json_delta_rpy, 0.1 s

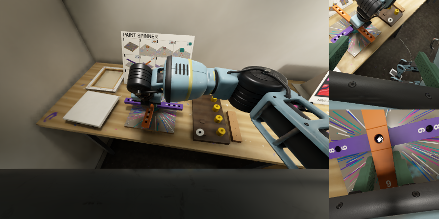R 499 63 100, 34 -4 -94, -15 -99 -1, 29. L 284 267 426, 31 -75 -58, -92 -38 1, 110. Base. Head 0 53. Camera 163 0 505, 60 0 -80, 0 -100 0

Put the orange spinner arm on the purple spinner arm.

{"right": {"position": {"x": 0.1, "y": -0.5, "z": -4.3}, "grip": 0.00}}
